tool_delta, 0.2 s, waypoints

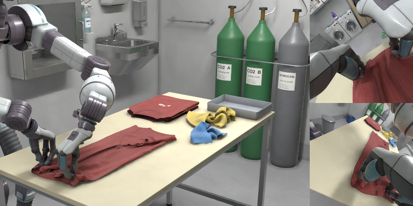R -437 724 1587, -2 100 -2, 59 3 81, 0, tips 17 51 153, 26 65 155, 5 60 154. L -314 726 1493, 0 100 0, 60 0 80, 0, tips 21 -47 154, 31 -66 155, 6 -65 155. Base. Camera 764, 0 29 96, 100 0 0

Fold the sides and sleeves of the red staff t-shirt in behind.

R500505481498499501501t508528488i503480491m501493496 L500505480500499499500t503472489i498519492m500510495 B500500500
